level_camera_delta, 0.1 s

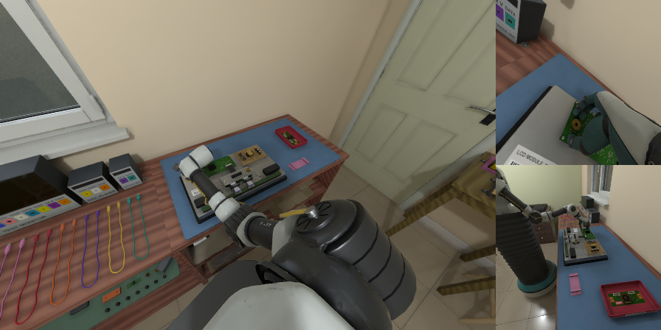R -242 639 553, 0 100 0, -51 0 86, 36, tips 15 21 124, 24 73 125, 6 72 125, -10 40 66, -21 39 59. Base. Head -46 46. Camera 713, 0 72 69, 100 -1 0

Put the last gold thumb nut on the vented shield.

R500500500500500500487t500512500i500489500m500489500r500500500l500501499 B500500500
